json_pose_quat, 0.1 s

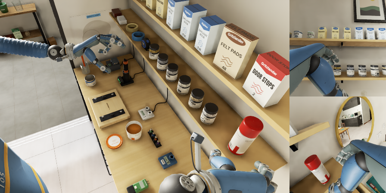R 843 -287 1473, 59 48 -65, 63 -78 0, 99, tips 26 12 198, 42 138 200, 11 137 199, -19 65 106. L 692 475 1434, 68 -51 -52, -70 -24 -68, 132, tips 27 4 198, 42 -153 200, 11 -154 200, -18 -65 106. Camera 454 -408 2079, 30 62 -73, 90 -43 0
{"right": {"position": [0.843, -0.287, 1.473], "rotation": [0.140, -0.856, -0.301, -0.397], "gripper": 0.099, "thumb": [0.026, 0.012, 0.198], "index": [0.042, 0.138, 0.200], "middle": [0.011, 0.137, 0.199], "ring": [-0.019, 0.065, 0.106]}, "left": {"position": [0.692, 0.475, 1.434], "rotation": [0.065, -0.621, 0.611, -0.487], "gripper": 0.132, "thumb": [0.027, 0.004, 0.198], "index": [0.042, -0.153, 0.200], "middle": [0.011, -0.154, 0.200], "ring": [-0.018, -0.065, 0.106]}}

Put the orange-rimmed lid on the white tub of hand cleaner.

{"right": {"position": [0.842, -0.287, 1.474], "rotation": [0.141, -0.856, -0.302, -0.396], "gripper": 0.100, "thumb": [0.027, 0.012, 0.198], "index": [0.041, 0.138, 0.200], "middle": [0.011, 0.138, 0.199]}, "left": {"position": [0.708, 0.454, 1.379], "rotation": [0.104, -0.579, 0.687, -0.427], "index": [0.042, -0.154, 0.200], "ring": [-0.018, -0.064, 0.106]}}
